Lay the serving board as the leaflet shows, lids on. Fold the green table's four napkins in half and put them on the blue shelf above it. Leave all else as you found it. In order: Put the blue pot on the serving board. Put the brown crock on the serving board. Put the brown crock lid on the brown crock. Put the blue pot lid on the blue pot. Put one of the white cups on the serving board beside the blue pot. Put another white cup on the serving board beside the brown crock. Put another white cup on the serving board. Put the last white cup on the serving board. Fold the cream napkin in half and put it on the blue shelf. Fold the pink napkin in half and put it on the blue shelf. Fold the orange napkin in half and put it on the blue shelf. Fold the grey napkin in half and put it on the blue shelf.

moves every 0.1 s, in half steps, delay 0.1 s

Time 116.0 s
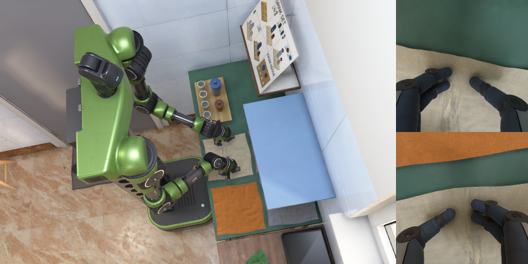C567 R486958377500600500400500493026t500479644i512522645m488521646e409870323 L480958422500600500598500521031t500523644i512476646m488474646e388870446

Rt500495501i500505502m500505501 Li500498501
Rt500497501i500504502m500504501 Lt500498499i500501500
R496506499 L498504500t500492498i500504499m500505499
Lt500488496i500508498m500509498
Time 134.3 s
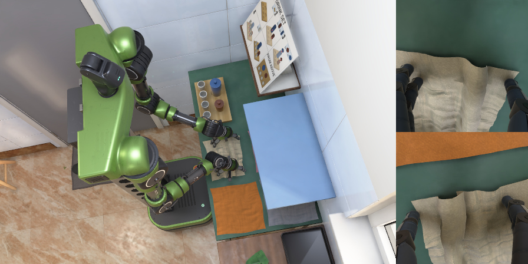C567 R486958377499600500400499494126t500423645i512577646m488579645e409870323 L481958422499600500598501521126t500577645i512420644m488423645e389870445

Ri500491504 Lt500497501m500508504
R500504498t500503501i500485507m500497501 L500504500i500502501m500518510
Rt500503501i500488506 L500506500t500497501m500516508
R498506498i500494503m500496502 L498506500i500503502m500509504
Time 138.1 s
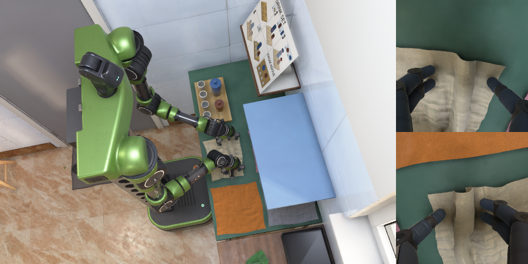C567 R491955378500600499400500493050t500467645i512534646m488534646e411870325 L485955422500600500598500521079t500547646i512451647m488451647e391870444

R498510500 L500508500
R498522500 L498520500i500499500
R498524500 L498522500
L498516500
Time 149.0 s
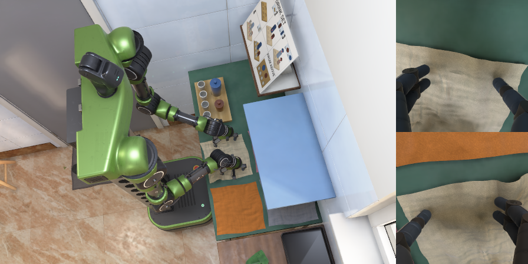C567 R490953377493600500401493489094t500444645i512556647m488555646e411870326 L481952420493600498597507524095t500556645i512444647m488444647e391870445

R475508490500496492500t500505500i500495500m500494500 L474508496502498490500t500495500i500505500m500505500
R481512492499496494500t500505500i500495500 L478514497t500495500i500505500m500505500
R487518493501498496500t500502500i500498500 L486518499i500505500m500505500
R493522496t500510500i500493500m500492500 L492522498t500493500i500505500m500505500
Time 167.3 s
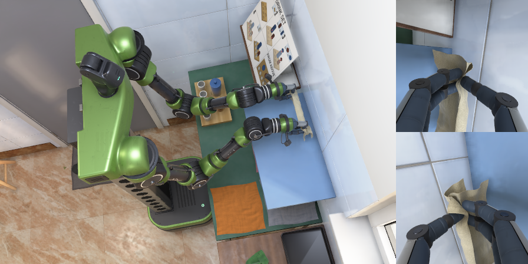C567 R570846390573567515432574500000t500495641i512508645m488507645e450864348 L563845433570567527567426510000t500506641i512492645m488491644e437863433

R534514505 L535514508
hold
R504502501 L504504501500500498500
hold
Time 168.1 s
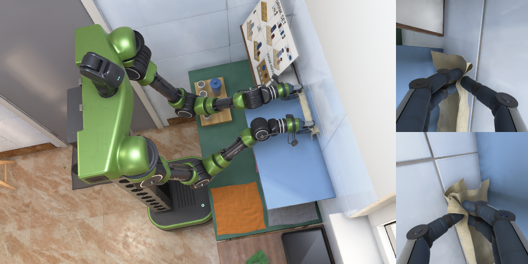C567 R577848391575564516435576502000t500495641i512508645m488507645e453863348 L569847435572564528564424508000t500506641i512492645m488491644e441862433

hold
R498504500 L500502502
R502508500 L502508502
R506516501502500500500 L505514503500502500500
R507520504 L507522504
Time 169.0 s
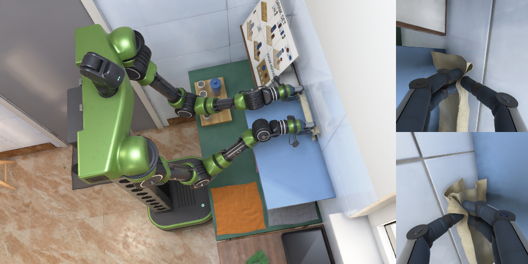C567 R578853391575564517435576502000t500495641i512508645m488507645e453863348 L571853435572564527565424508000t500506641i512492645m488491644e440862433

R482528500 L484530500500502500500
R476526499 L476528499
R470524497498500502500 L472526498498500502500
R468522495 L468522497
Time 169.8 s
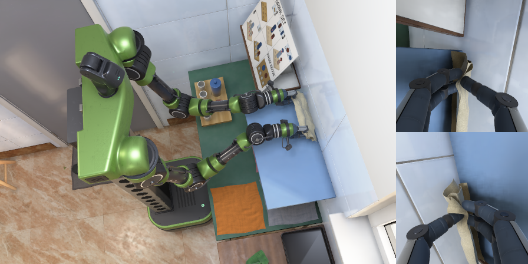C567 R571861391575565516434575501000t500495641i512508645m488507645e446866346 L564861435572565526565424508000t500506641i512492645m488491644e433865435

R466522495495500503500 L466522495495500503500
R466522495495500503500 L466524495495500503500
R466520495495500505500 L466522495495500503500
R466520495495500505500 L466520497493500503500
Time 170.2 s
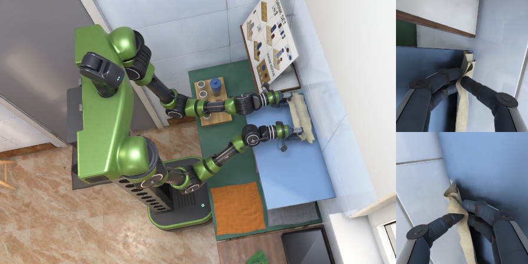C567 R567864390573566515433574499000t500495641i512508645m488507645e441867344 L559864434571566524566426510000t500506641i512492645m488491644e428867435

R466520495495500505500 L466520497493498503500
R470516495495500503500 L470516495495498503500
R474512496 L474514496495498503500
R480510498498500502500 L480508498
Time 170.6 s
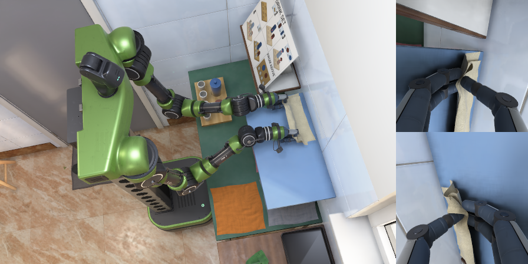C567 R562867389572569513431572497000t500495641i512508645m488507645e438868342 L555868433570568523567427513000t500506641i512492645m488491644e424868436

R486506497498500502500 L486506499498500502500
R492502498
Lt500483491
hold
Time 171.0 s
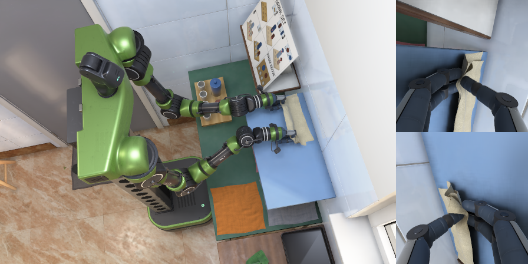C567 R560869389571569512431572496000t500495641i512508645m488507645e436869342 L553869433569569522568428514000t500506642i512492646m488492644e422868436

Li500518491
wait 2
R496494499498500500500t500509495i500489495m500491495 L496496499498500500500t500490495i500512494m500508496
R496492499496500499500t500498501i500499499m500501499 L496494499t500502501i500501499m500499500
R494488499494498499500t500484504i500512501m500513501 L494492499496500499500t500515504i500488501m500488502
R492488500494498499500t500487504i500508501m500510502 L492490500494500499500t500512504i500491501m500492502
R490488500494500501500t500483503i500514501m500515502 L490488500494500499500t500516503i500485501m500485502
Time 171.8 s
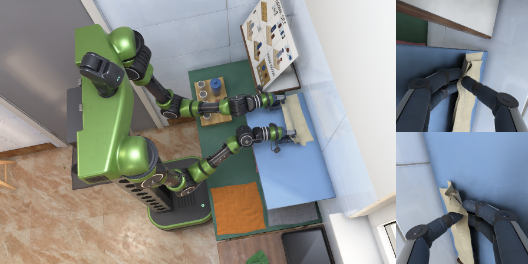C567 R560868389571569511431572495001t500491642i512510645m488509645e436869342 L553868432569569521568428515003t500509643i512491645m488489645e422868436

R486490499494500501500t500494501i500506501m500506501 L486490499494500499500t500505501i500495501m500490502
R484490498t500494500i500507500m500506500 L482490498t500506500i500492500m500486501
R478490497496500499500m500503500 L478492497i500494500m500489500
R474492496 L474492496i500497500m500490500
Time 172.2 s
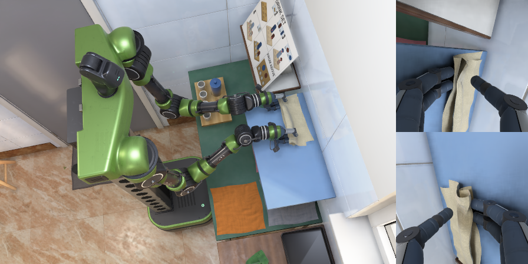C567 R558867389571570509431572493027t500477645i512522647m488521647e436869342 L551867432569570519568428517027t500522646i512479647m488478647e420869437

R469494493i500501500 L470494495
R464494494 L466494495
R462494494 L462496494m500498500
R457494492 L457494492
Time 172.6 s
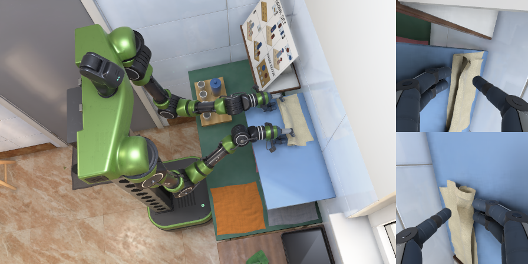C567 R554866388571570508431572492031t500475645i512524646m488524647e433869340 L547866432569570519568428517034t500525645i512476647m488471646e417869437

R453494492t500499500i500501500m500501500 L451494491t500501500i500499500m500501500
R444488492500500502500 L444488492500500502500m500503500
R439484490499500504500t500497500i500503500m500503500 L439484490499500504500t500503500i500497500m500502500
R431474489500500508500 L431474489497500505500m500502500
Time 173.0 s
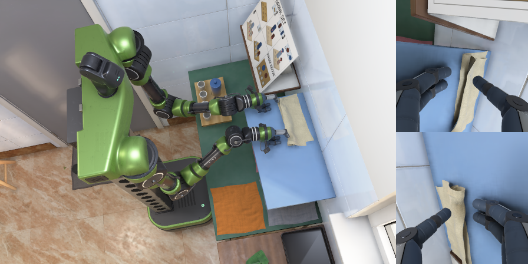C567 R548865387571570508431572492033t500474645i512525646m488524647e428870338 L540865431569570519568428517035t500526645i512475647m488471646e412870438

R425468487500500510500t500496500i500504500m500504500 L425468487496500509500t500504500i500496500m500499500
R421464487499500512500 L423462487497500512500
R421464487497500512500t500497500i500503500m500503500 L421464487497500512500t500503500i500497500m500498500
R429468488497500512500 L429468488497500512500m500498500
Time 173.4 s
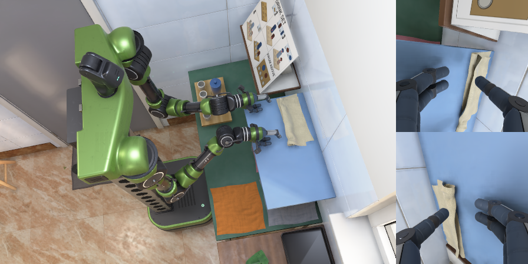C567 R537861385568573508428569492040t500471645i512528646m488528647e423871335 L530861429567573517570431518041t500529646i512472647m488472646e406871439

R441474491 L439474490
R461482493499500506500m500501500 L458484495499500506500
hold
R490496498
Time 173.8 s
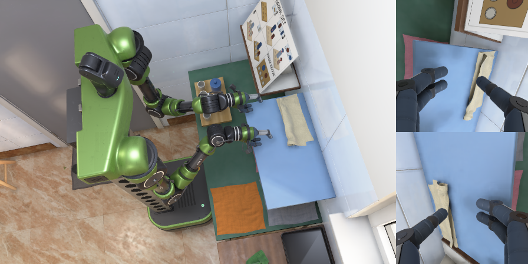C567 R527857383564576507424565491043t500469645i512530646m488529647e420871333 L520857427563576516573435519044t500531646i512470647m488470646e403871440

hold
hold
R504498501501500504500 L506498499499500504500
R512498503500500508500t500499500i500501500m500501500 L515496499498500510500
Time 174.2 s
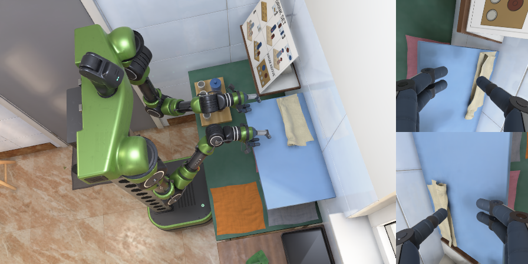C567 R526856383564577507424564491044t500469645i512530646m488530647e420871333 L519857427562576516574435519044t500531646i512470647m488470646e402871441

R523496505498502516500 L527494500497500516500
R536496506499502522500t500498500i500502500m500502500 L539494498493500521500
R545496508498502528500 L549496501492500527500
R552496507497502532500t500498500i500502500m500502500 L555494500491500531500
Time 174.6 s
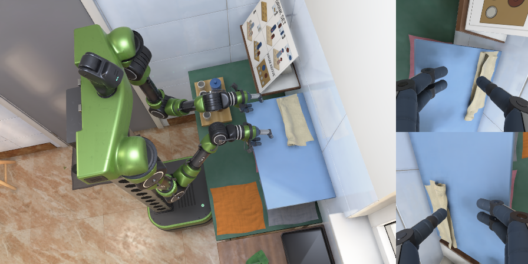C567 R529856384559581507420559491045t500468645i512531646m488531647e425870337 L522856427557580515578441520044t500531646i512470647m488470646e409870438

R555494510497502534500i500502500m500502500 L560494499491500533500
R556494508497504534500t500498500i500502500m500502500 L560492499490498535500t500501500i500499500m500499500
R556492508498504534500m500502500 L559492501490498535500
R556492508498502534500t500498500i500502500m500502500 L559492501490498535500
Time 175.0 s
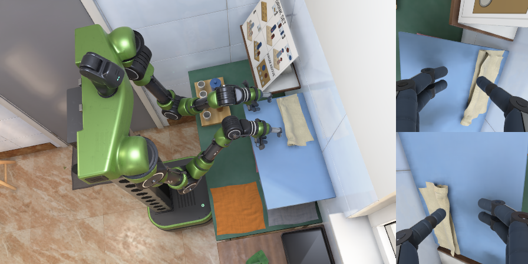C567 R537856385544590505411544491049t500466645i512533646m488533647e440868345 L531856427543590511587456523044t500531646i512470647m488470646e426867434

R556494508498502534500m500502500 L561492501491500533500
R557498511496502536500t500498500i500502500m500502500 L562496499491500533500
R559508509496502536500 L563506502491500533500
R561516510497500534500 L565516502493500533500
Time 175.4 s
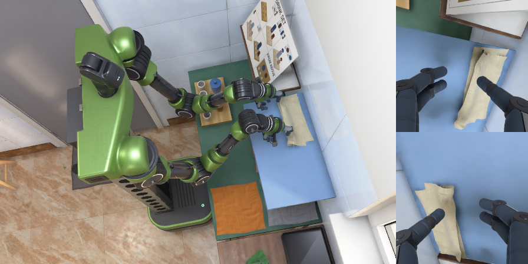C567 R546856387526596503404527492053t500464645i512534646m488535647e455861352 L540856427526596507593473525046t500532646i512469647m488469646e443860432

R561526510497500534500i500501500m500501500 L567526503493500533500
R559532509499500533500 L563532502491500531500
R550542507498500526500 L551542501492500525500
R536548504500500518500 L536548502494500517500
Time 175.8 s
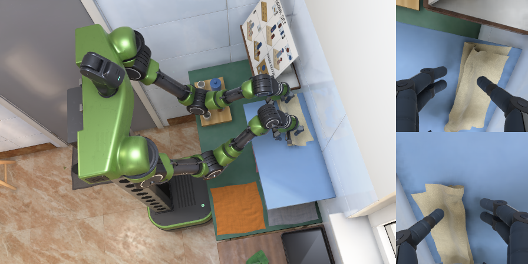C567 R555859388508600501401508492055t500464645i512535646m488535647e468854356 L550859427508600502596492526046t500532646i512469647m488469646e457852432

R520550504 L520550502
R508542502 L508542502499500504500
R500530500 L500530500
R498516500 L498516500
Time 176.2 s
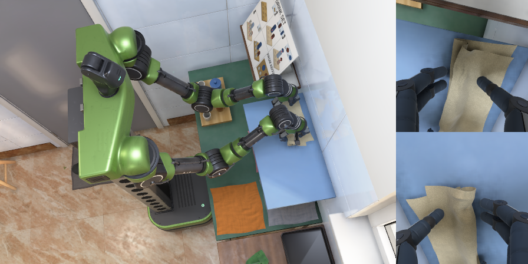C567 R560867389499600500400499492055t500464645i512535646m488536647e472851356 L555867428500600500597500526046t500532646i512469647m488469646e461849433

hold
hold
hold
hold
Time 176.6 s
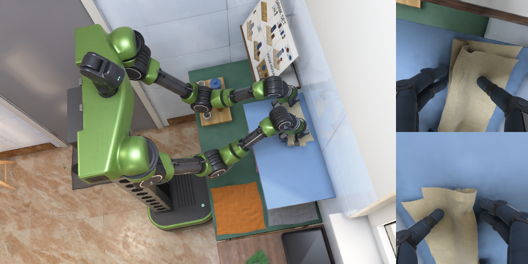C567 R560869389500600501400500492055t500464645i512535646m488536647e471851356 L555869428500600500596500526046t500532646i512469647m488469646e460849433

hold
hold
L496498499
R496496501 L496496499
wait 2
R498498500 L496498501
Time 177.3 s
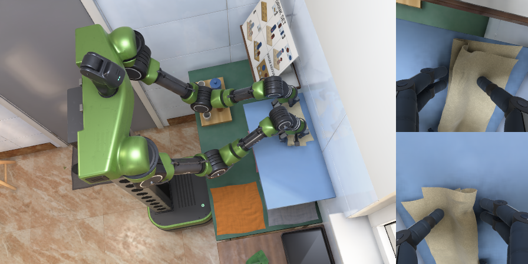C567 R560869389500600501400500492055t500464645i512535646m488536647e471851356 L555869427500600500596500526046t500532646i512469647m488469646e460849433

hold
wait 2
Rt500505500i500495500m500495500 L498498500t500495500i500505500m500505500
hold
Rm500495500 Lt500495500i500505500m500505500
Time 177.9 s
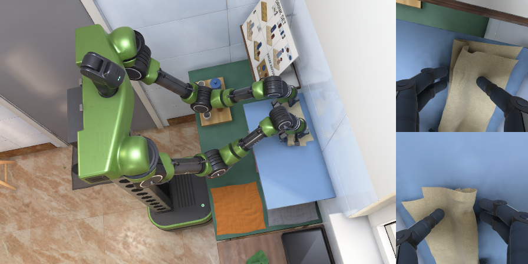C567 R560869389500600501400500492051t500466645i512534646m488534647e471851356 L555869428500600500596500526042t500530646i512471647m488471646e460849433

Rt500504500i500495500m500495500 Lt500495500i500505500m500505500
Rt500504500m500495500 Lt500495500i500505500m500505500
Rt500504500i500495500m500495500 Lt500495500i500505500m500505500
Rt500504500i500496500m500495500 Lt500495500i500505500m500505500
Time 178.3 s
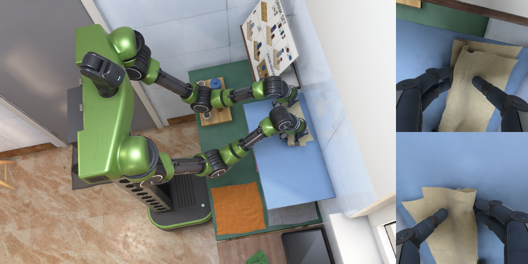C567 R560869389500600501400500492040t500471645i512528646m488528647e471851356 L555869428500600500596500526030t500524646i512477647m488477646e460849433

Rt500504500i500496500m500495500 Lt500495500i500505500m500505500
Rt500504500i500496500m500495500 Lt500495500i500505500m500505500
Rt500504500i500496500m500495500 Lt500495500i500505500m500505500
Rt500504500i500496500m500495500 Lt500495500i500505500m500505500
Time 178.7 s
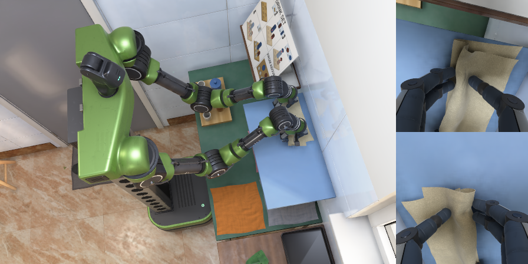C567 R560869389500600501400500492030t500475645i512524646m488522647e471851356 L555869428500600500596500526018t500518646i512483647m488483646e460849433

Rt500504500i500496500m500495500 Lt500495500i500505500m500505500
Rt500504500i500496500m500495500 Lt500495500i500505500m500505500
Rt500504500i500496500m500495500 Lt500495500i500505500m500505500
Rt500504500i500496500m500495500 Lt500495500i500505500m500505500
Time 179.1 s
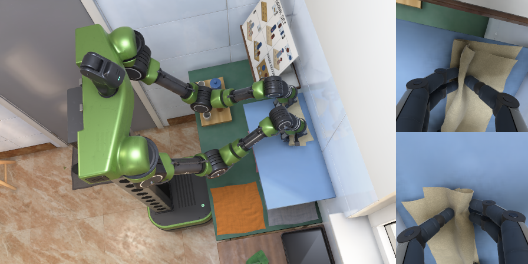C567 R560869389500600501400500492021t500480645i512519646m488517647e471851356 L555869428500600500596500526007t500512646i512488647m488488647e460849433

Rt500504500i500496500m500495500 Lt500495500i500506500m500505500
Rt500504500i500496500m500495500 Lt500495500i500506500m500505500
Rt500504500i500496500m500495500 Lt500494500i500506500m500505500
Rt500504500i500496500m500495500 Lt500494499i500507499m500506499
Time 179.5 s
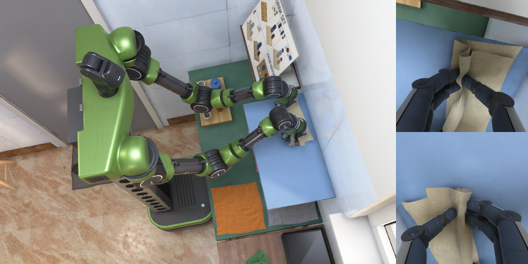C567 R560869389500600501400500492011t500485645i512515646m488511647e471851356 L555869428500600500596500526000t500508646i512493648m488492647e460849433

Rt500504500i500496500m500495500 Lt500498499m500507499
Rt500504500i500496500m500494499 Lt500491496i500508496m500507497
Rt500504500i500496500m500494499 Lt500481490i500516492m500514493
Rt500504500i500496500m500494499 Lt500472484i500522488m500521489
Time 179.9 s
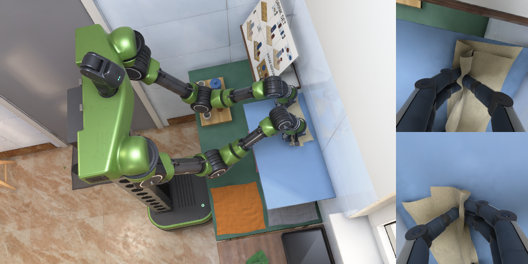C567 R560869389500600501400500492002t500489645i512510646m488506647e471851356 L555869428500600500596500526000t500508647i512494648m488494648e460849433

Rt500505500i500495500m500494500 Lt500471482i500524487m500523488
Rt500506500i500495500
Rt500501500i500494500 Lm500522488
Rt500501499i500493499m500496498
